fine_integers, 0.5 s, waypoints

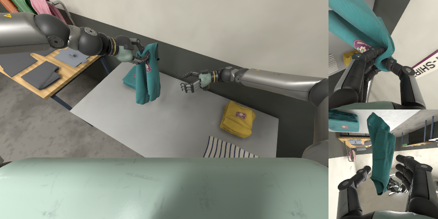R 603 -114 1126, 5 96 -29, -100 5 1, 59, tips 0 -39 145, 23 38 147, 0 37 147, -23 37 147. L 614 95 1300, 58 -59 -57, 70 0 72, 1, tips 0 4 141, 23 -5 145, 0 -15 148, -23 1 143. Base. Head 0 60. Camera 123 0 1645, 49 0 -87, 0 -100 0
60260,-11427,112564,-13737,14614,10349,5880,0,-3902,14517,2303,3757,14678,0,3748,14707,-2303,3748,14690,61385,9471,130016,17361,13140,1500,113,0,383,14116,2303,-451,14527,0,-1500,14811,-2303,52,14259,0,0,0,8,10499

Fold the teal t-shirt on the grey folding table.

59349,-11406,112381,-14064,13848,11139,5753,0,-3871,14519,2303,3722,14680,0,3711,14704,-2303,3712,14687,60135,9042,130070,19008,10548,-154,0,0,-1116,13317,2303,385,14145,0,346,14069,-2303,206,14136,5,3,0,17,10473
